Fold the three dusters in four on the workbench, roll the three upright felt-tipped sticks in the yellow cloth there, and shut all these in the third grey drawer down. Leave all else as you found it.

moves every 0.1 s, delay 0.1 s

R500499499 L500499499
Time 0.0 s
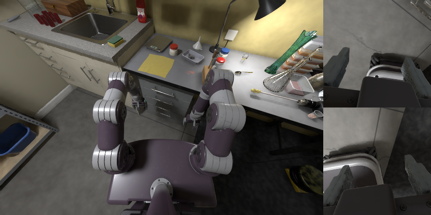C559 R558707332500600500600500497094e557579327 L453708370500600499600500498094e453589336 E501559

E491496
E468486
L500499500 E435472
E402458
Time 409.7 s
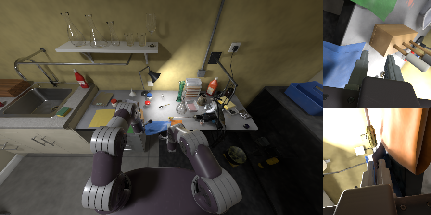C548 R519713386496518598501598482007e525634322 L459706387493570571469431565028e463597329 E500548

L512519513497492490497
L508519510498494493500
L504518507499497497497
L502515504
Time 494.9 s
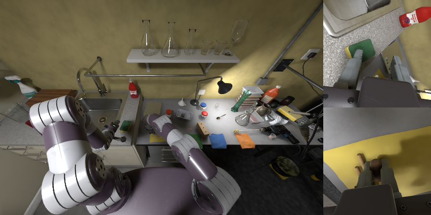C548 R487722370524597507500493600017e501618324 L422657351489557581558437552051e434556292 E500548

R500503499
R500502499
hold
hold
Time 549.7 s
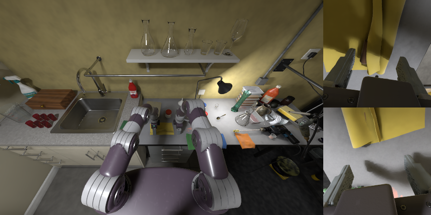C548 R537715375500600500500500600091e539599336 L485718372500598481500481402075e472612335 E500548

R505499495 L500505498499500500500
hold
hold
hold
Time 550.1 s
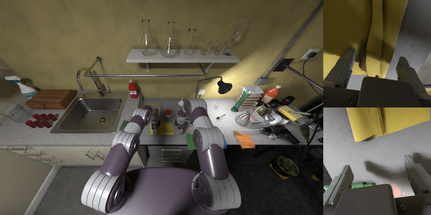C548 R539714374500600500500500600091e541598335 L485721372500598480500480402075e472616335 E500548

L500499496499500500500
L500499494498500500500
L499499493498500500500
L499498492497500500500
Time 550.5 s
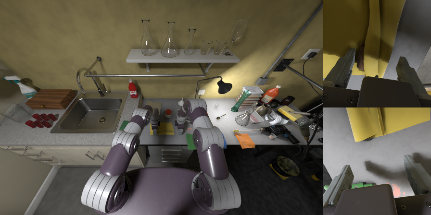C548 R539714374500600500500500600091e541598335 L485721371500598479500479402075e472616335 E500548

L500498492497500500500
L500498493497500500500
L500498493
L499498493498500499500
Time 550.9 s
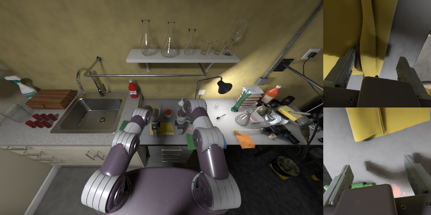C548 R539714374500600500500500600091e541598335 L485720368500597474500474403075e472615335 E500548

L500498493497500499500
L500498493497500500500
hold
hold
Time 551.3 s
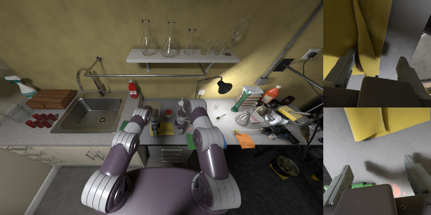C548 R539714374500600500500500600091e541598335 L485720365500596471500471404075e472615335 E500548

hold
hold
hold
hold
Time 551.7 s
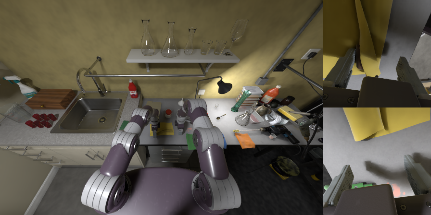C548 R539714374500600500500500600091e541598335 L485720365500596471500471404075e472615335 E500548

L497498502503500500500
L495497505507500500500
L495497506509500500500
L495497507508500500497
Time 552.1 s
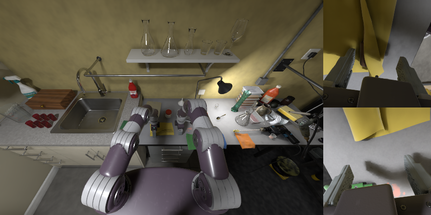C548 R539714374500600500500500600091e541598335 L484720367500597477500477403075e472613335 E500548

L496497509507500500500
R500499499 L497498509507500500493
L498498511507500500500
L498498511507500500492
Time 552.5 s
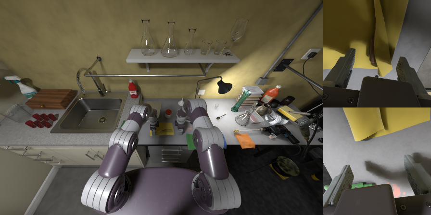C548 R539714374500600500500500600091e541598335 L483719371501599488500488401075e471608335 E500548

L498497511506500500500
L499498510504500500493
L500498510503500501500
L500498510503500501496
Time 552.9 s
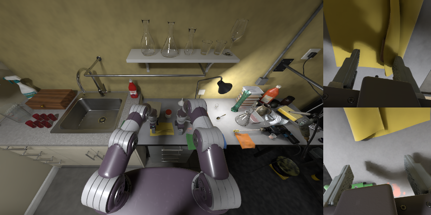C548 R539714374500600500500500600091e541598336 L482719376501600495500495400060e471608335 E500548

L500498511504500500500
L499499509
L499499505502500500500
hold
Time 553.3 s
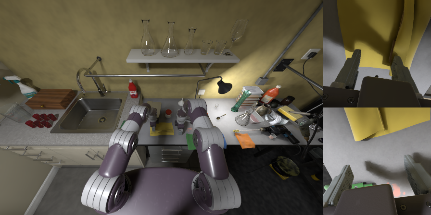C548 R539714374500600500500500600091e541598335 L482718381500600499500499400056e470609335 E500548

hold
R500499502 L500493499500497500503
R500499505 L500489499500494500506
R500499506 L500489499500490500500
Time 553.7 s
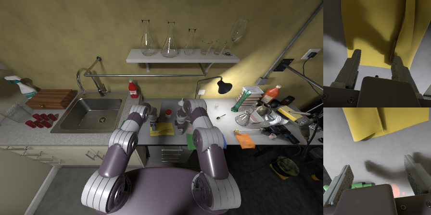C548 R539714375500600500500500600091e541598336 L482717381500600500503500400056e470608335 E500548

R500499506 L501491498500487500510
R500499505 L502493497500486500500
R500499503 L504495496499485500504
R500499502 L506496495499484500500
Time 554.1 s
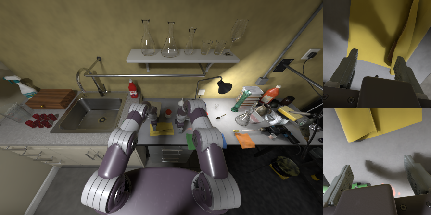C548 R539714377500600500500500600091e541600336 L483714381500600500523500403070e471605335 E500548

R500499502 L507497494500483500504
R500499502499500500500 L508497493500483500500
R500499501 L509497493499484500504
R500499501 L510498493499484500500
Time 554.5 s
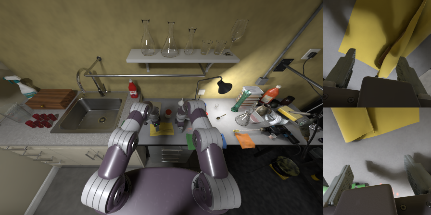C548 R540715378500600499500501600091e541601336 L486712378500600499547499412078e473603334 E500548

R500499501 L511498493500484500505
R500499501 L510498492500484500500
L509498492499484500503
R500499500 L508499493499484499500
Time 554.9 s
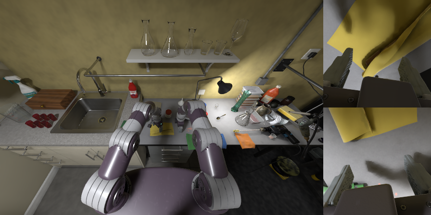C548 R540715379500600499500501600091e541602336 L491712375500600498567499426086e476602333 E500548

R500499501 L508499494500484499500
R500499501499500500500 L507499494500484500500
R500499501 L507499494500483501503
R500499502 L507499494500484500500
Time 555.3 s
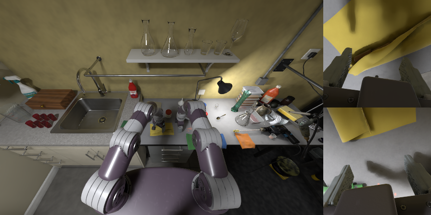C548 R540715380500600498500502600091e541603337 L494712373500600498584499445089e478601332 E500548

R500499501 L506499494500484500500
R500499501 L505500494500484500500
R500499501 L506500494500484500503
R500500501499500500500 L506500494500484500500
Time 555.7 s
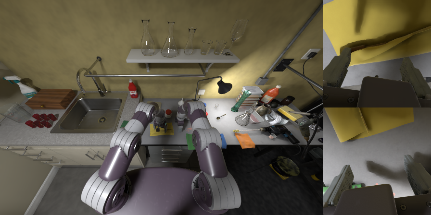C548 R540715381500600498500502600091e542604337 L497712371500600498595499468092e480601331 E500548

R500500501 L506500494500484500500
L505500494500485500500
R500499500 L504500495500487500500
R500499500 L503500496500490500500
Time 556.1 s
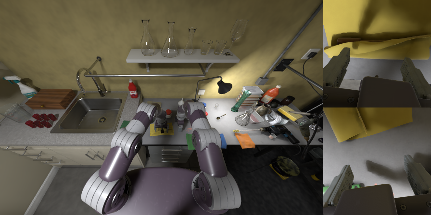C548 R540715382500600497500503600091e542605337 L500713369500600498600500491092e482600330 E500548

L502500497500493500500
L501499498500496500500
L500499499
hold
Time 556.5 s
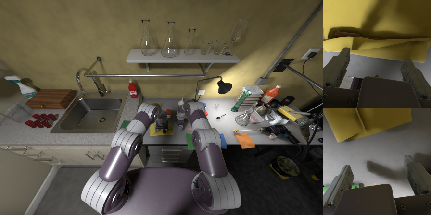C548 R540715382500600497500503600091e542605337 L501713368500600498600500501092e483600330 E500548

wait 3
R499499499 L499499499
hold
hold
L499499499
R498498498 L498499498 B501499500
R497498496 L497499496 B503498500
R496499494 L496499495 B504496500
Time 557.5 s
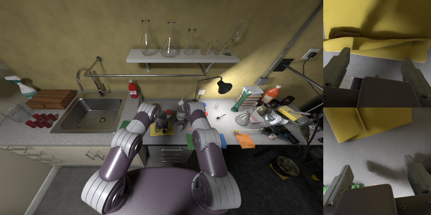C548 R540715382500600497500503600091e542605337 L500713368500600498600500500092e483600330 E500548

R494500494 L494500494 B506495500
R493499492 L493500491 B507493500
R492499490 L492499491 B509492500
R492499489 L491499489 B510491500
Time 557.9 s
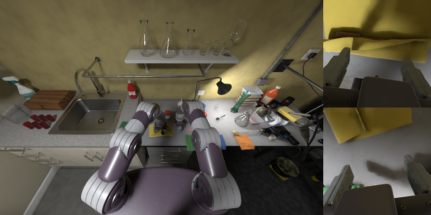C548 R537715379500600497500503600091e540603336 L498713365500600498600500500092e482598329 E500548

R490499489 L491499488 B511490500
R490499488 L490499488 B511490500
R490499488 L489499488 B511490500
R490499488 L489499488 B511490500
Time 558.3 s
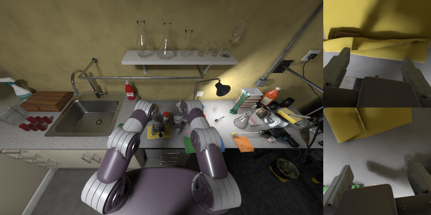C548 R533715374500600497500503600091e536601335 L493713360500600498600500500092e480595328 E500548

R490498488 L490499488 B510490500
R491499489 L491499489 B510491500
R492499489 L492498491 B509492500
R493499492 L493499491 B508493500
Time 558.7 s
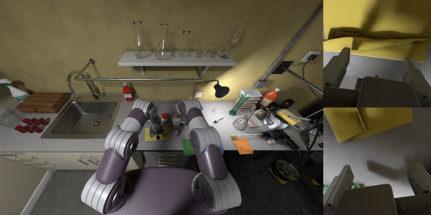C548 R529715370500600497500503600091e533598334 L489713356500600499600500500092e478592328 E500548

R494499493 L494500493 B506494500
R495499494 L495499495 B505495500
R497499495 L497499496
L498499497 B501499500
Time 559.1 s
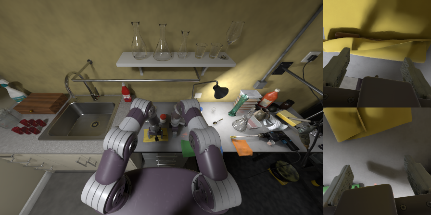C548 R526715367500600497500503600091e532597334 L487713354500600498600500500092e477591328 E500548

hold
hold
R499499500
hold
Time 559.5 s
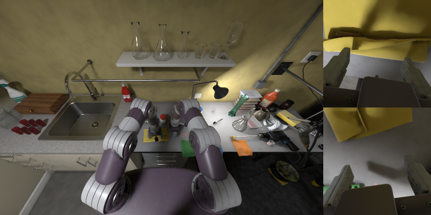C548 R526715367500600497500503600091e532597334 L487713353500600498600500500092e477591329 E500548

hold
hold
L500500499500501500500
L500502500501502500500
L500504501501503500500
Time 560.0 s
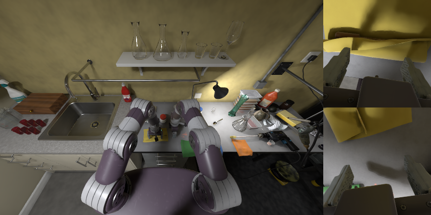C548 R526715367500600497500503600091e532597334 L487713353500600498600500499092e477591328 E500548

L501506501501504500500
L501507501501504500500
L500507501501504500500
L500507500501503500500
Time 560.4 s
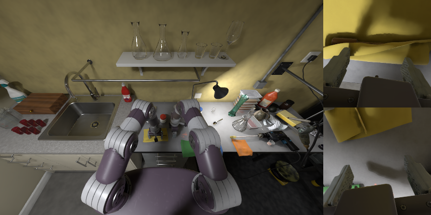C548 R526715367500600497500503600091e532597334 L487716354500600500600500494092e478594329 E500548

L500506500
L500504499
L500503499
hold
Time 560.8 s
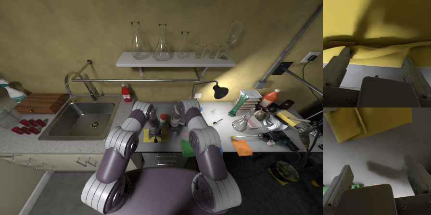C548 R526715367500600497500503600091e532597334 L487719354500600500600500492092e478597329 E500548

hold
hold
hold
hold
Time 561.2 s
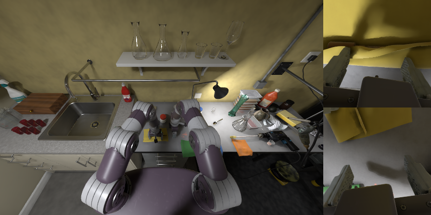C548 R526715367500600497500503600091e532597334 L487719354500600500600500492092e478597330 E500548

L499500499
L499501499
L500501500
L500500501
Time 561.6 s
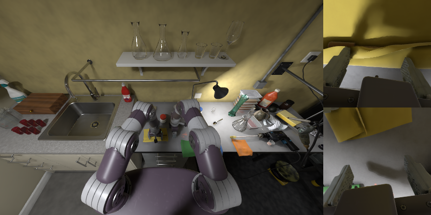C548 R526715367500600497500503600091e532597334 L487719355500600500600500492092e478597330 E500548

L500500503
L500501506
L500501507
L500501506
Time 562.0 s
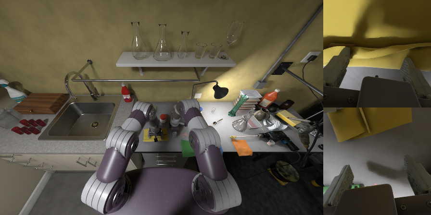C548 R526715367500600497500503600091e532597334 L487719357500600500600500492092e477598330 E500548

L500500505
L500500505
L500500503
hold
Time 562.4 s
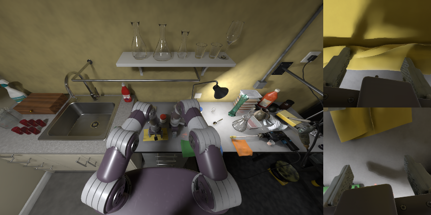C548 R526715367500600497500503600091e532597334 L487719359500600500600500492092e477599331 E500548

hold
hold
hold
hold
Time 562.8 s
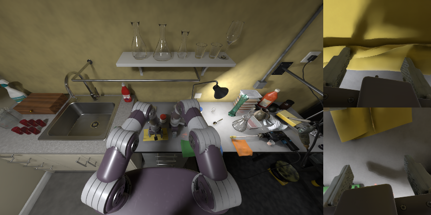C548 R526715367500600497500503600091e532597334 L487719359500600500600500492092e477599331 E500548

hold
hold
hold
hold
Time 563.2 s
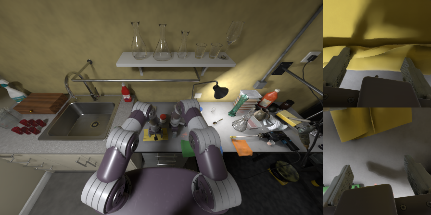C548 R526715367500600497500503600091e532597334 L487719359500600500600500492092e477599331 E500548

hold
hold
hold
hold
